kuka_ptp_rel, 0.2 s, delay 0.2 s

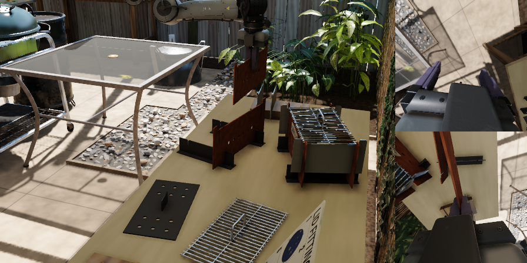R joints -8 15 45 95 62 -109 41, 203 -620 250, 1 0 -100, -56 83 0, 7. L joints 7 -2 -18 99 0 -107 18, 450 112 276, 0 0 -100, 0 -100 0, 94. Torso joints 678. Base. Camera -711 -1831 661, 46 79 -40, 87 -50 0

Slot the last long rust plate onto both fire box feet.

R: PTP_REL {A1 0.87, A2 -3.61, A3 7.73, A4 -0.93, A5 -0.08, A6 3.13, A7 -6.44}
R: GRIP(0.4)
